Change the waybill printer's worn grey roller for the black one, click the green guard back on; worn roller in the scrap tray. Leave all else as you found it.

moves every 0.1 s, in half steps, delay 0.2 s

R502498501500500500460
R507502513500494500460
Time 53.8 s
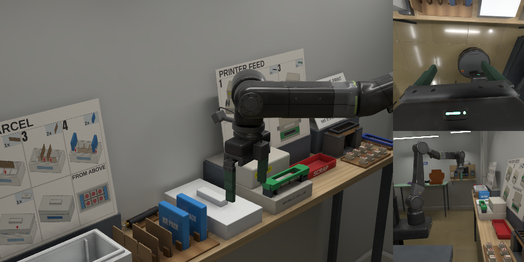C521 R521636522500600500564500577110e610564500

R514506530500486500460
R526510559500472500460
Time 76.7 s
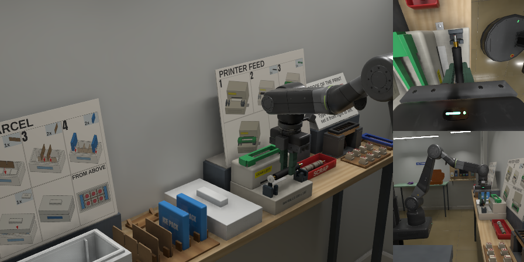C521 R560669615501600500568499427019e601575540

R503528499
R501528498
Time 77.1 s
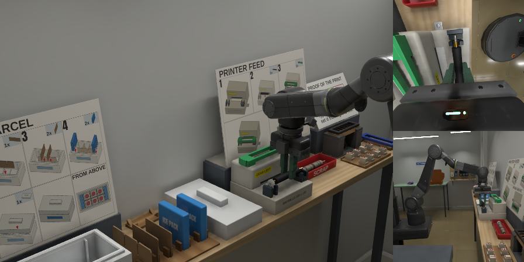C521 R560673615499600500568500427019e601575541

R501510498
hold
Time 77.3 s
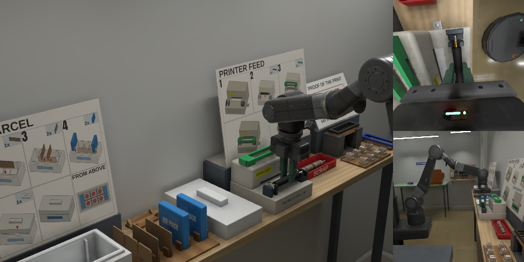C521 R560676615499600500568500427019e600576542

hold
R501502498500500500533
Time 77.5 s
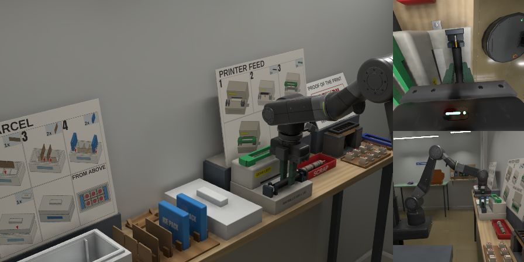C521 R560677615499600500568501427019e600576542

hold
hold
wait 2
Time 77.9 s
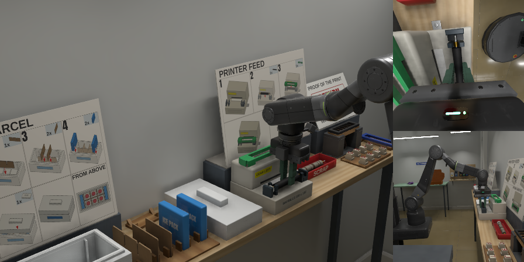C521 R560677615499600500568501427019e599576542

hold
R502484496
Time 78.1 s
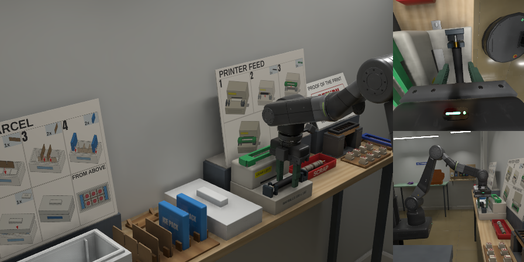C521 R560677615499600500568500427052e599577542

R501460498
R498434499
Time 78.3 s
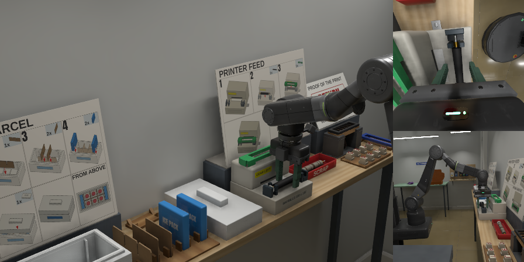C521 R560677615499600500568501427052e599577542

R495414497
R482412509
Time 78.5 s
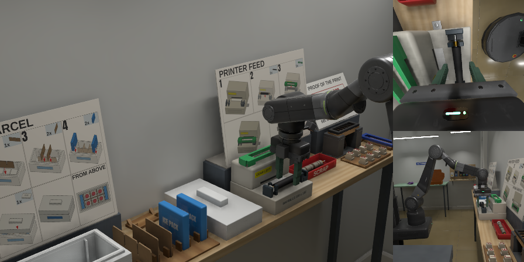C521 R560675615499600500568500427052e600576541

R462424530
R446450548
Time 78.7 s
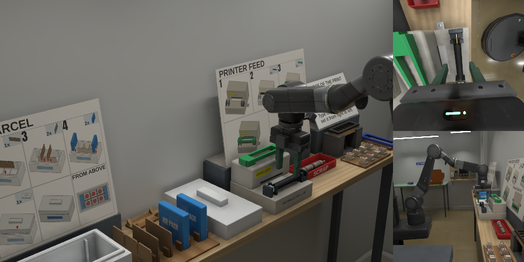C521 R560665615499600500568501427052e602574539

R439476561
R445496557
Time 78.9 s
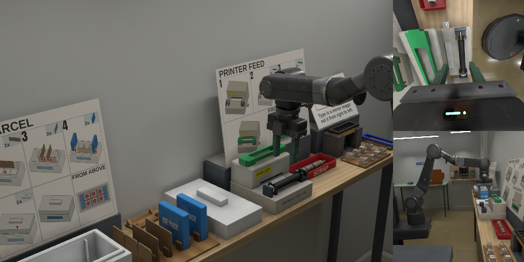C521 R557658617499600500568501427052e601575540

R459504544
R476502524500500500500
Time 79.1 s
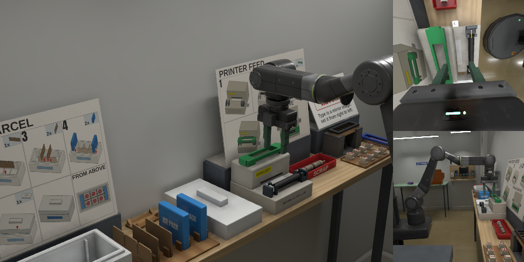C521 R549653624499600500568500427052e596579545

R491500509
hold
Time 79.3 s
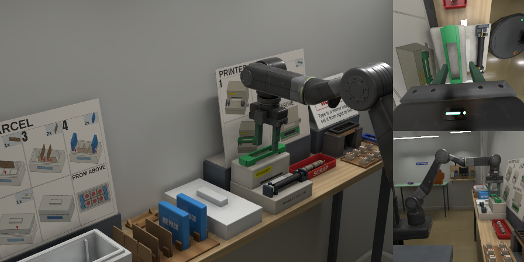C521 R545654630500600500568500427052e591584550

hold
R499518497
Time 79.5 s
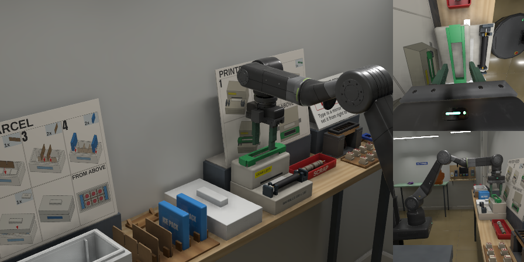C521 R543654631500600500568500427052e590586551

R500534496
R500536496
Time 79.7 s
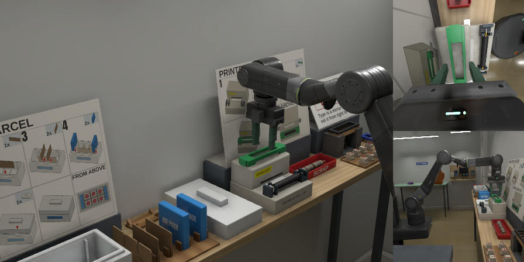C521 R543654631500600500568500427052e590586551

R499524497
R499512497
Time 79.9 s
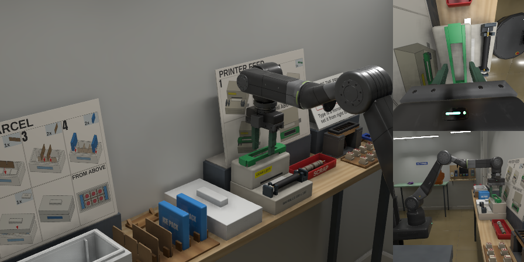C521 R543659631500600500568500427052e590586552

R501504498
hold
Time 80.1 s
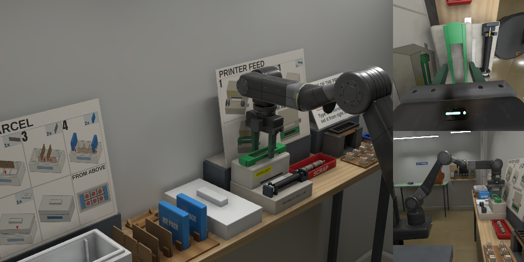C521 R543661631500600500568500427052e590586552

hold
R502498496500500500460
R502498496500500500460
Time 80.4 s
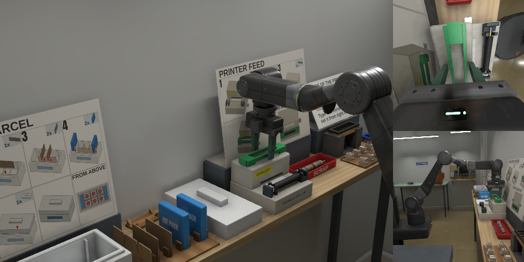C521 R543661631500600500568500427052e589586552

R501498498502500501460
R501498498502500501460
R501498498500500500490
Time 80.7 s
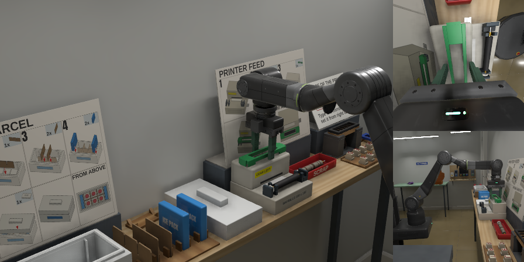C521 R543661630500600500568500427043e590586552

R501498498500500500490
R501492498501500498490
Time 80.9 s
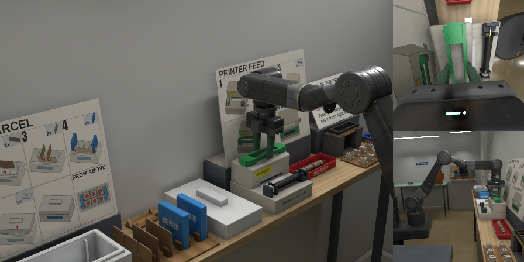C521 R543661630499600500568501427039e590586552

R504478497
R517474484
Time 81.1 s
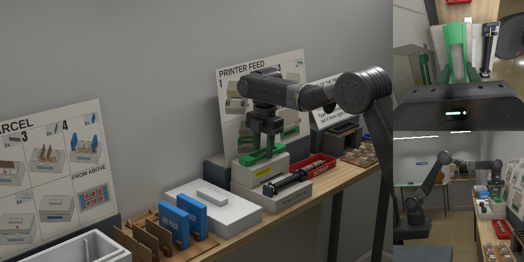C521 R543661631499600500568500427039e590586552

R538478461
R556490441
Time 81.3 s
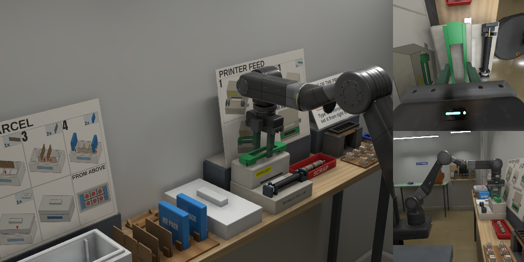C521 R543660631500600500568500427039e590586551

R563502431
R556518439
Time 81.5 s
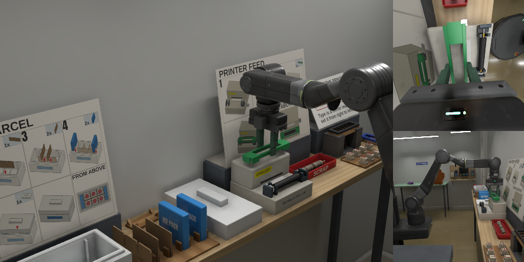C521 R547658627500600500568500427039e593582548

R540534458
R521544477
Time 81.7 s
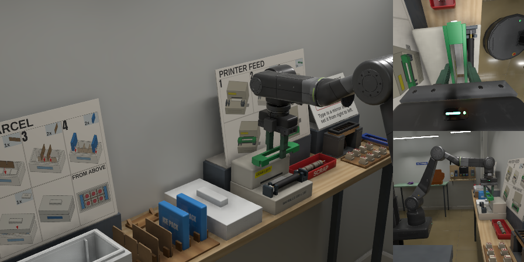C521 R553658620500600501568501427039e599577542

R510542489
R505530496
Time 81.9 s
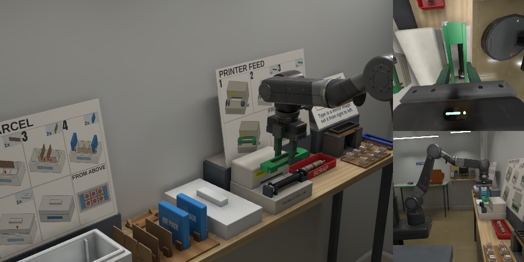C521 R558661615500600501568501427039e602574538

hold
hold
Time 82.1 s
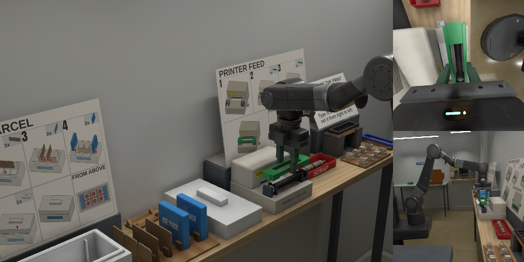C521 R559666614500600500568500427039e601574539

hold
R499506497
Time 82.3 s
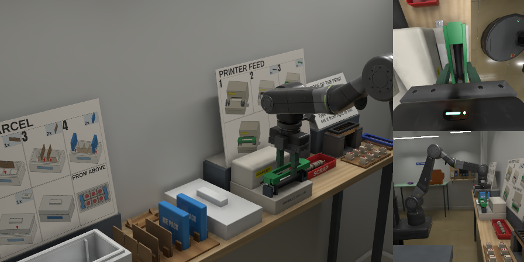C521 R559668614500600500568500427039e601574539

R499516497499500502500
R501520498
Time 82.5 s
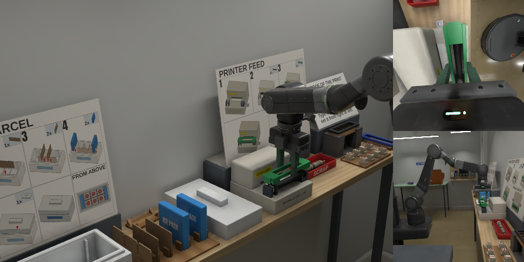C521 R559668614500600500568500427039e601574539

R501516498
R501516498
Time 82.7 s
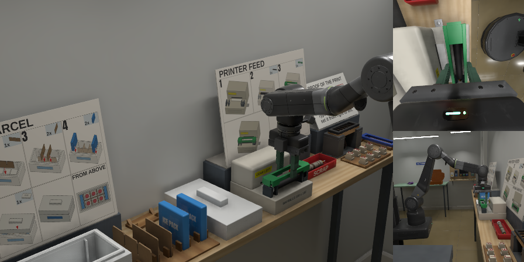C521 R559670614500600500568500427039e601575539

R501518498
R501518498
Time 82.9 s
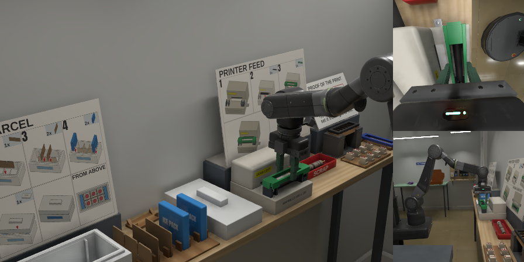C521 R559672614499600500568500427039e600575540

R501524498
R501526498
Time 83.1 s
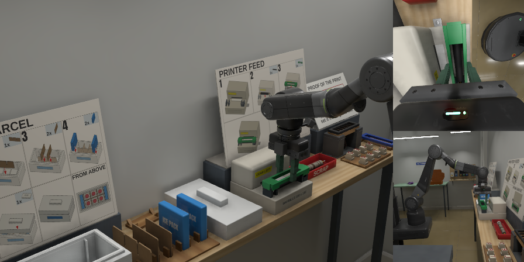C521 R559672614500600500568500427039e600575540

R502522496
R502508496
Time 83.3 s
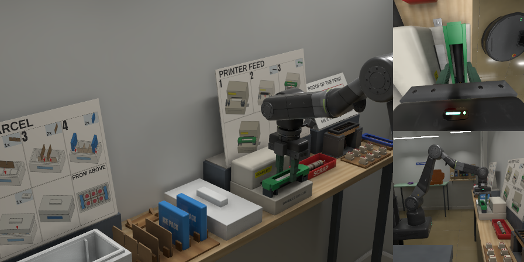C521 R559673614499600500568501427039e600575541

R502494496
R502492496
hold
